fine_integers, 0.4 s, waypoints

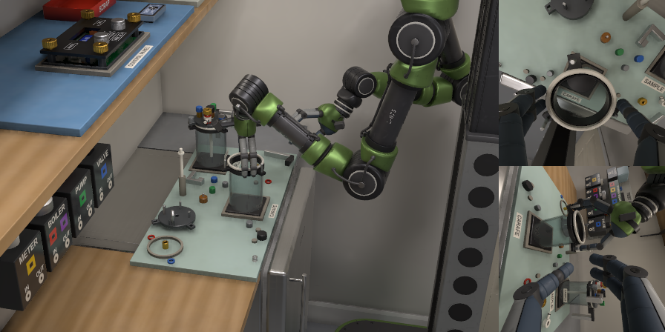R 383 -21 196, 82 52 -24, 26 4 97, 23, tips 0 -21 146, 12 19 147, -12 19 147. L 489 99 164, -1 -1 -100, 36 -93 1, 103, tips 0 61 145, 12 -59 147, -12 -59 147. Base. Camera 124 1795 1117, 18 -85 -49, -98 -21 0
38270,-2107,19602,11225,18034,14916,2289,0,-2075,14561,1151,1949,14653,-1152,1899,14679,48866,9945,16424,30799,5726,-231,10318,0,6085,14533,1152,-5944,14681,-1151,-5942,14654,0,0,0

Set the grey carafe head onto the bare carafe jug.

38275,-2102,19596,11225,18038,14911,2294,0,-2143,14551,1152,2005,14650,-1151,1931,14716,48883,9936,16768,30797,5728,-228,10331,0,6098,14528,1152,-5982,14675,-1151,-5914,14641,0,-8,-2
